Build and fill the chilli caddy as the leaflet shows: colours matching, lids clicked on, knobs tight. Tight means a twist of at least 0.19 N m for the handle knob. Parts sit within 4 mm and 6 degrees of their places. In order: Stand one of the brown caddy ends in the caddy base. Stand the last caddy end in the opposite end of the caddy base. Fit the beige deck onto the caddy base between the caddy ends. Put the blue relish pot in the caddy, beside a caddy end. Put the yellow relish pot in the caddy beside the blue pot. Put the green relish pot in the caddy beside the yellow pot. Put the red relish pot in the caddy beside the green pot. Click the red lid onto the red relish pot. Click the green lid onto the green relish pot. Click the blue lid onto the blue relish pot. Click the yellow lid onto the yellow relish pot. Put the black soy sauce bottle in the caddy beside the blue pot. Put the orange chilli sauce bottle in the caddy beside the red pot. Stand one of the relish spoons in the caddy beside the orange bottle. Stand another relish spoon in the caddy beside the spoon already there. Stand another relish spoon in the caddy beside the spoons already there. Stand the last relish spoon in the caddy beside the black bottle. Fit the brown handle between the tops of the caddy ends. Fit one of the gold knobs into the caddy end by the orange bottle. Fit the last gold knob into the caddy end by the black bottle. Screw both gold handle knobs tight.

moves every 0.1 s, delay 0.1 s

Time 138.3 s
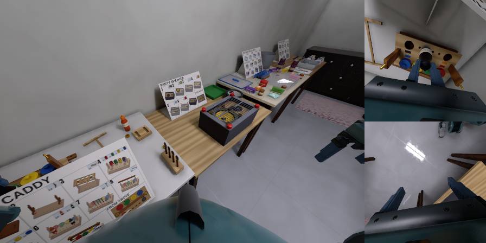C542 R615582296500600500400500504110e629519223 L359601290494600504435499424025e366523218

L516505529
L508502515
hold
hold
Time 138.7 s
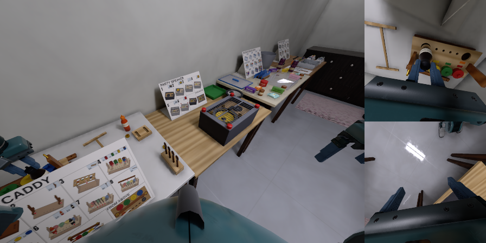C542 R615582296500600500400500504110e629519222 L365603300494600505431500427025e364527225

hold
hold
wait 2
L500506500
L499513499
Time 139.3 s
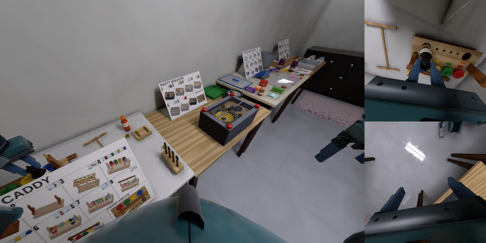C542 R615582296500600500400500504110e629519223 L365603300494600505432500427025e364527225

L499515499
L500513500500500501500
L500516500
L500521499
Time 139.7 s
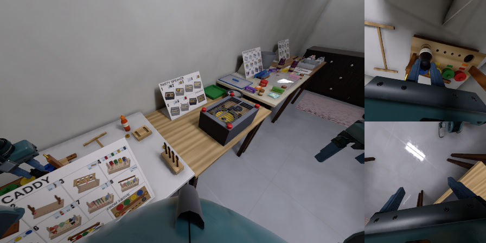C542 R615582296500600500400500504110e629519223 L365609300494600505432500427025e364528228

L500523499
L501520500
L500511500
hold
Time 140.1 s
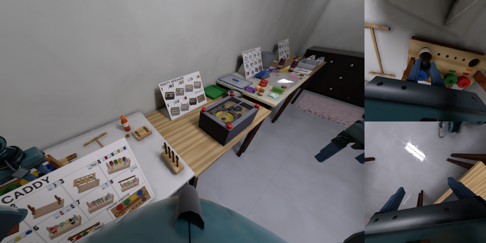C542 R615582296500600500400500504110e629519222 L365618300494600505432500427025e363529230

hold
L500501500
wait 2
L500501500500500500517
hold
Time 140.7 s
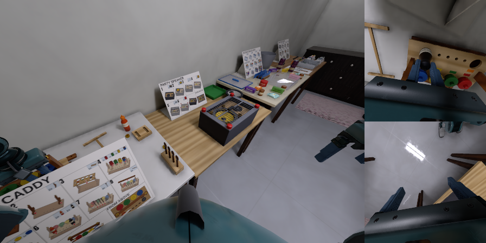C542 R615582296500600500400500504110e629519223 L364618300494600506432500427028e363529230

hold
hold
hold
hold
L500487501
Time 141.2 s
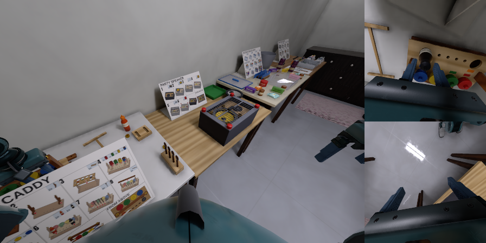C542 R615582296500600500400500504110e629519223 L365619300494600506432500427042e363529230

L502473503500500500510e501499492
L507460510
L514454520
L522458533
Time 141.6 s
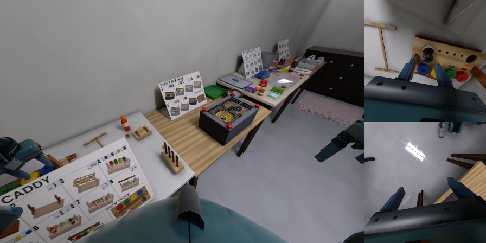C542 R615582296500600500400500504110e629519223 L367603304493600506432500427052e363529229

L527468544501502500500
L528481552503505501500
L528492556506507503500
L527502558508509505500
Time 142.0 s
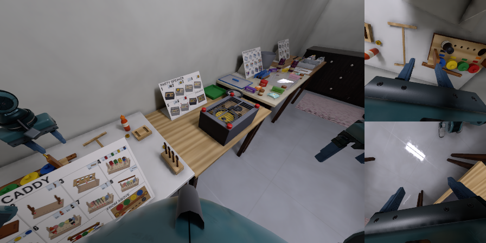C542 R615582296500600500400500504110e629519223 L379594325492599511427502431052e363539247

L525507559510510505500
L524511560511511506500e514518544
L523514560511512507500
L522515560511512508500
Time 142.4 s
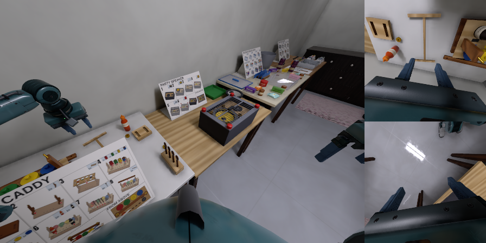C542 R615582296500600500400500504110e629519223 L389598350487596526417504444052e369548266

L521516560510511508500
L520517559510510508500
L520517559509510507500
L520517558507508506500
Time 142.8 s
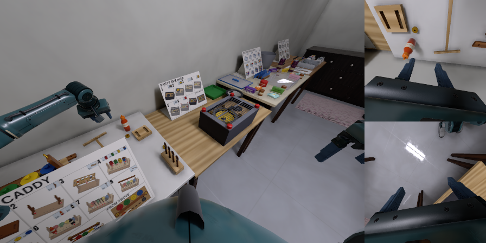C542 R615582296500600500400500504110e629519223 L399605375483590540410502457052e381556282

L519516555505505504500
L515514544503503503500
L509510530
L504505516
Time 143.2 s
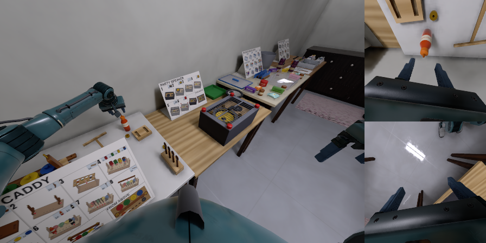C542 R615582296500600500400500504110e629519222 L405611393481587545408500462052e396559296

L500502505501500500500
Le498497500
hold
hold
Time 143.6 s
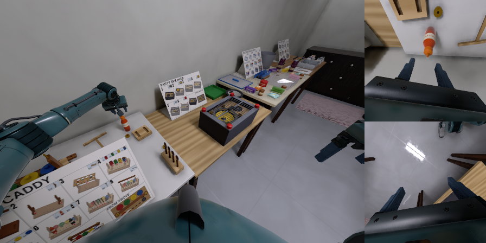C542 R615582296500600500400500504110e629519223 L406611395481587545408500462052e397558297

L500500500
Le498494500
Le497488502
L500499501e497485501
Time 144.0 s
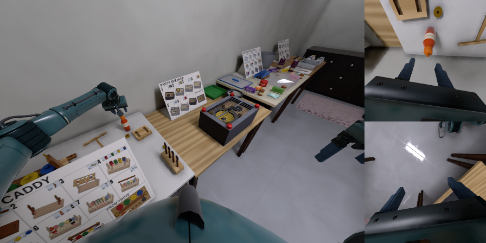C542 R615582296500600500400500504110e629519223 L406611395481587545408500462052e397557297

Le498486501
Le499486502
Le499485502
hold
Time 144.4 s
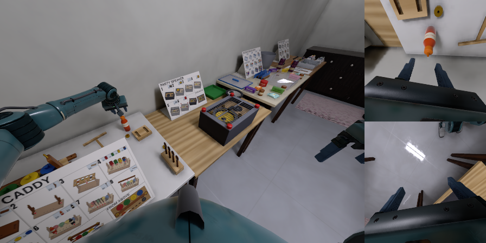C542 R615582296500600500400500504110e629519223 L406611395481587546408500462052e396550299

Le500493501
hold
hold
L500500500
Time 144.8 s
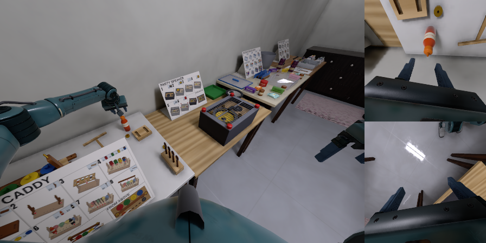C542 R615582296500600500400500504110e629519223 L406611395481587545408500462052e396548299

hold
L499504500
L497516501501499501500
L497526501
L498528500
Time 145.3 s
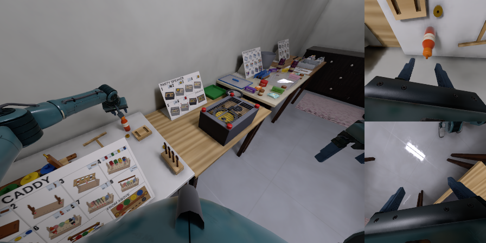C542 R615582296500600500400500504110e629519223 L405617395480587546408499461052e397551299

L499520500
L500510500
hold
hold
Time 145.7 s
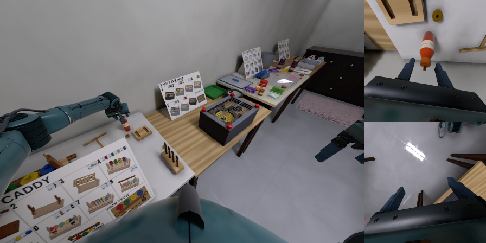C542 R615582296500600500400500504110e629519223 L405623395480587546408500461052e399554299

L500500500500500500460
L500500500500500500460
L500500500500500500460
L500500500500500500460
L500500500500500500467
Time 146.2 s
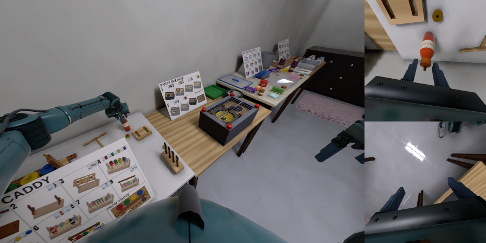C542 R615582296500600500400500504110e629519223 L405623395480587546408500461028e399554299

hold
hold
hold
L498487498
L494473495
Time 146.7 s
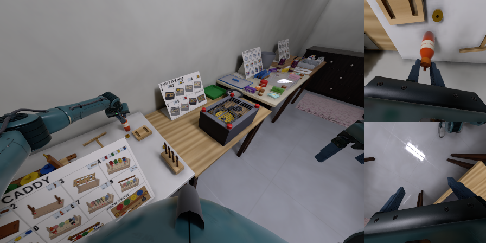C542 R615582296500600500400500504110e629519223 L405623395480587546408499461025e398553299

L484460485
L474457474e463476474
L464460466499497499500
L460467460498494497500
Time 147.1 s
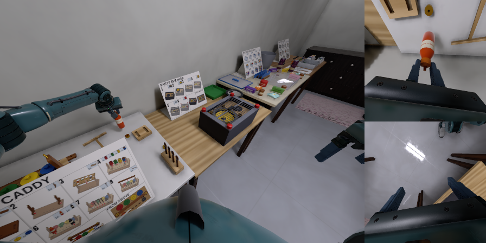C542 R615582296500600500400500504110e629519222 L396606387480586546408499461025e384544289

L458473456497489496500
L456477454496483495500
L455481452495479494500
L455484451495477495500
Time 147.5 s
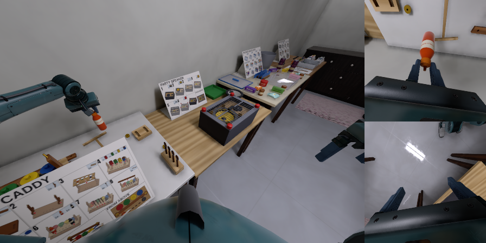C542 R615581296500600500400500504110e629519222 L378595369477590538417503444025e372540273

L456487449495474495500
L457488448495472496500
L458487447495471497500
L460486445496471498500
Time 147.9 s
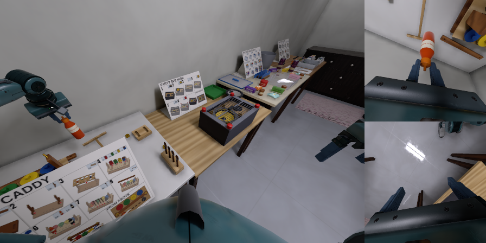C542 R615581296500600500400500504110e629519222 L360589348472593522444502417025e366538259

L462487443496470500500
L464489441496470501500
L469495439497470502500
L474502436497470504500
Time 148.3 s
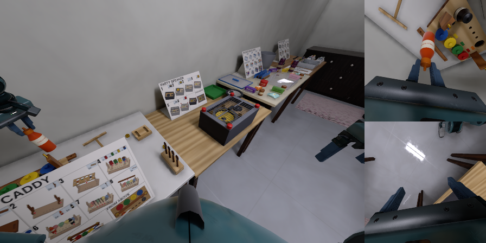C542 R615581296500600500400500504110e629519222 L344584324466594504483498401025e363537245

L479509435498471505500
Re500499500 L483513435498473506500e500501459
L486517436498475506500e502501459
L489520437499477507500e504500459
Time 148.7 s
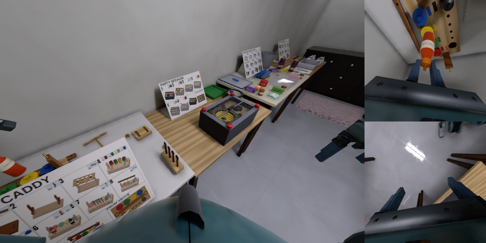C542 R615582296500600500400500504110e629519223 L335588297460591486524496403025e363538227

L491522437499479507500e507499459
L492522441499482506500e509499462
L494519454499489504500
L496515469500495502500
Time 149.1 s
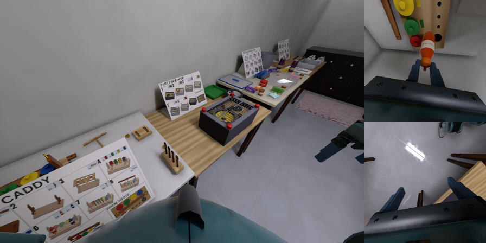C542 R615582296500600500400500504110e629519223 L331597271458587474551499414025e366537211

L498509484500498501500
hold
L500500500
hold
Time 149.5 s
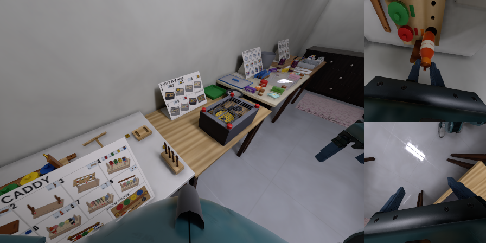C542 R615582296500600500400500504110e629519223 L330601265457586473553499415025e367536208

hold
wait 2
L502506499
L504513498
L504515498
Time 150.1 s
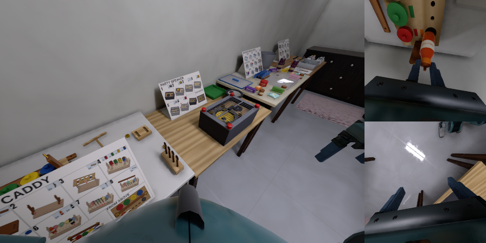C542 R615582296500600500400500504110e629519223 L331603265457586472553499415025e367536208

L502514499
L500517500
L500521500
L500523500
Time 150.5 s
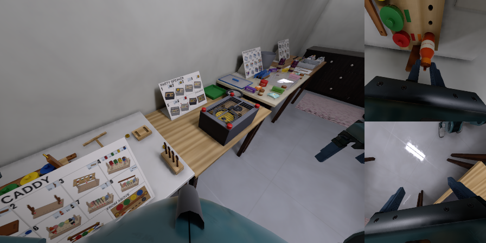C542 R615582296500600500400500504110e629519223 L331611265457586472553499415025e367536211

L500520500
L500512500500499500500
hold
hold
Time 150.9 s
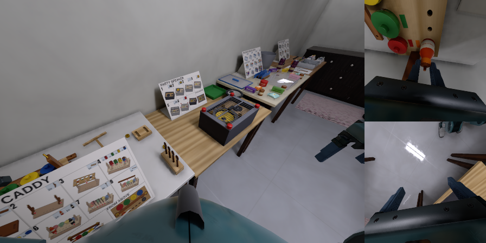C542 R615582296500600500400500504110e629519223 L331617265457586472554499416025e366537213

hold
hold
L500500500500500500517
hold
hold
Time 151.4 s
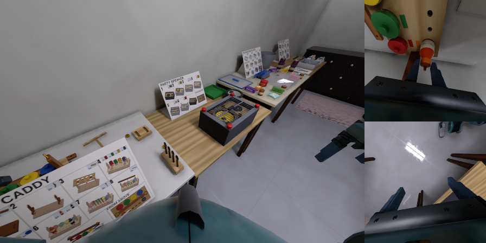C542 R615582296500600500400500504110e629519223 L331617265457586472554499416037e366537213

hold
hold
hold
L502487502e501503494
L507474505500501499492
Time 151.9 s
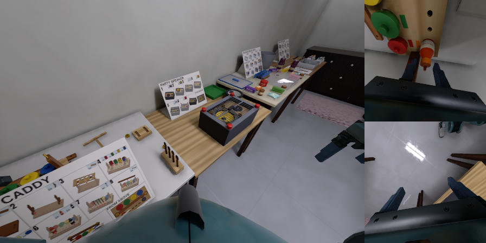C542 R615582296500600500400500504110e629519222 L332615265457586472554499416042e366537212

L519466516499504497500
L531465526498508495500
L542473536497512492500
L548485540496515490500
